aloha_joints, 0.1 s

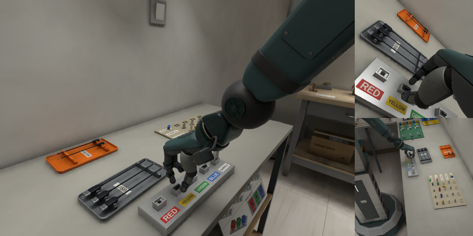R joints 97 13 133 -4 0, 21 -458 46, -1 -2 -100, -11 -99 2, 7, tips 15 30 124, 15 64 125, 7 42 71. Torso joints 517. Base. Camera 310 -243 328, -74 -58 -35, -63 78 5
[1.689, 0.219, 2.321, -0.065, -0.005, 0.08, 0.015, 0.030, 0.124, 0.015, 0.064, 0.125, 0.007, 0.042, 0.071, 0.517, 0.000, 0.000, 0.000]

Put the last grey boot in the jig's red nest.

[1.688, 0.188, 2.313, -0.027, -0.005, 0.08, 0.016, 0.030, 0.124, 0.015, 0.064, 0.125, 0.007, 0.042, 0.072, 0.517, 0.000, 0.000, 0.000]
